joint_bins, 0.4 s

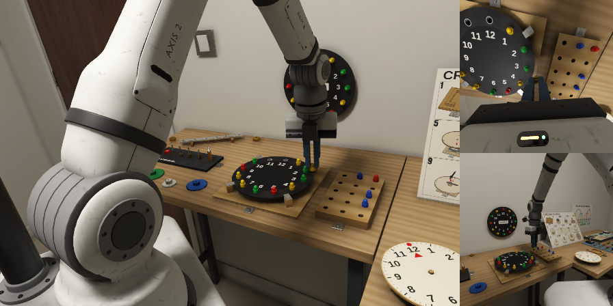R joints -24 35 108 0 38 -21, 528 212 93, 0 0 -100, 72 -70 0, 9. Torso joints 558. Base. Camera 84 -344 475, 35 83 -43, 89 -44 -13

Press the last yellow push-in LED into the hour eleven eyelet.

97 143 98 128 143 159 0 128 128 128 128
